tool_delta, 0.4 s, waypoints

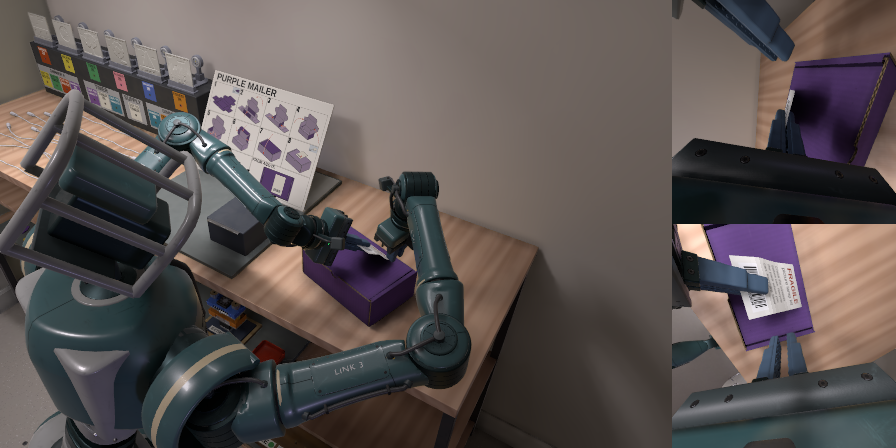R 139 703 807, -7 96 28, 76 -13 63, 11. L 74 726 858, 78 51 35, -40 85 -35, 0. Base. Camera 1726, 1 61 79, 100 -2 0

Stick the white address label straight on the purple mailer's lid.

R526510531499501500500 L500532502500500500499 B500500500
